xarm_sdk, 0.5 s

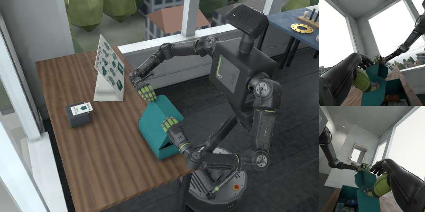R 448 -132 205, -15 87 -48, 22 50 84, 55, tips 15 12 125, 21 82 126, 4 82 125, -12 82 121, -28 84 109. L 442 78 197, -12 -87 -48, -25 50 -83, 57, tips 14 -12 124, 22 -85 125, 4 -83 126, -12 -82 122, -28 -84 109. Base. Camera 921 853 1134, -34 -66 -66, -90 43 3
right.set_servo_cartesian([448.2, -131.7, 205.1, 119.6, -15.4, -178.4])
right.set_gripper_position(487)
right.move_thumb(15.1, 12.0, 124.6)
right.move_index(20.9, 82.1, 125.6)
right.move_middle(3.9, 82.1, 125.5)
right.move_ring(-12.1, 82.3, 121.5)
right.move_little(-27.6, 84.3, 109.0)
left.set_servo_cartesian([442.4, 78.3, 197.3, -120.2, -15.9, -178.9])
left.set_gripper_position(504)
left.move_thumb(13.9, -12.4, 123.7)
left.move_index(21.8, -85.4, 125.3)
left.move_middle(4.2, -83.2, 125.7)
left.move_ring(-12.3, -82.0, 121.6)
left.move_little(-27.9, -84.3, 109.0)
base.move(0.0, 0.0, 0.0)

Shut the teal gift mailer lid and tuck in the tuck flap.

right.set_servo_cartesian([408.1, -132.5, 161.7, 119.6, -0.7, -178.6])
right.set_gripper_position(485)
right.move_thumb(15.3, 11.9, 124.6)
right.move_index(21.0, 82.6, 125.6)
right.move_middle(3.9, 81.4, 125.5)
right.move_ring(-12.2, 83.0, 121.5)
right.move_little(-27.8, 84.9, 109.1)
left.set_servo_cartesian([400.6, 76.4, 151.8, -120.3, -1.6, -179.0])
left.set_gripper_position(379)
left.move_thumb(15.0, -16.5, 124.4)
left.move_index(20.5, -81.6, 125.3)
left.move_middle(4.2, -81.1, 124.7)
left.move_ring(-12.3, -79.0, 121.6)
left.move_little(-27.9, -80.3, 109.0)
base.move(0.0, 0.1, 0.0)
